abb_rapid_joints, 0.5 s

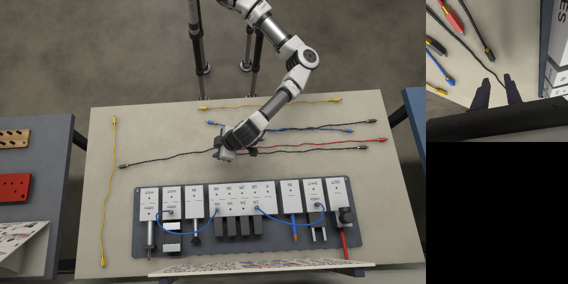R joints -48 73 78 96 85 87 -127, 758 -83 71, -6 -43 -90, 99 -16 1, 28. Torso joints 619. Base. Camera 1089 -66 1110, -33 -3 -94, 5 100 -4
MoveAbsJ [-48.2,73.3,78.5,96.2,85.4,87.4,-127.0], vmax, fine, tool0;
g_MoveTo 27.6;
Set_torso [619.1];
Set_base [0.0,0.0,0.0];

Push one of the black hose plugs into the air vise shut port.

MoveAbsJ [-55.4,66.7,78.1,97.8,84.9,81.9,-128.5], vmax, fine, tool0;
Set_base [-0.1,0.0,0.0];
